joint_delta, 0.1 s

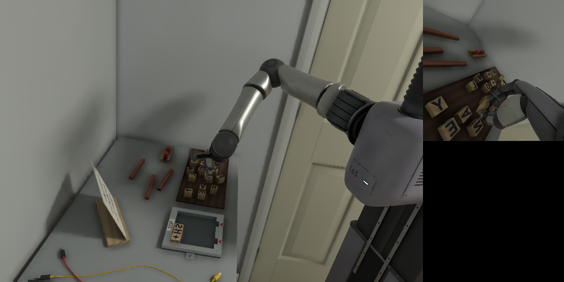R joints 107 72 40 118 57 93 -28, 358 -365 876, -1 -5 -100, -16 -99 5, 20, tips 13 22 104, 20 55 106, 6 55 106, -8 36 47. Torso joints 822. Base. Camera 681 500 1495, -30 -82 -48, -95 27 14

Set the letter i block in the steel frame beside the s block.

R499458496521462470456485t501510498i500496499m500496499r500500500 B500500500
